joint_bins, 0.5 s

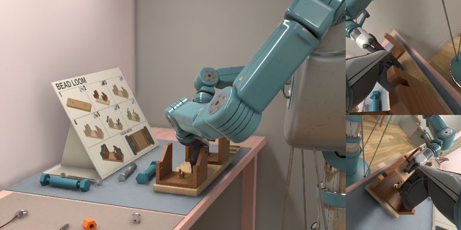R joints 39 32 -53 85 79 -69 -67, 411 -119 48, 1 0 -100, -15 99 0, 0, tips 21 44 80, 17 48 124, 6 44 74. L joints 35 21 -60 84 67 -55 -50, 382 11 13, 1 -6 -100, -1 100 -6, 8, tips 18 -30 103, 18 -64 106, 6 -43 73. Torso joints 392. Base. Camera -91 1437 471, 36 -92 -19, -93 -36 0

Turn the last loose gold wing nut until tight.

124 135 130 135 129 128 128 0 128 128 128 128 128 128 128 128 128 128 128 128 128 128 128 128 32 128 128 128 128 128 128 128 128 128 128 128 128 128
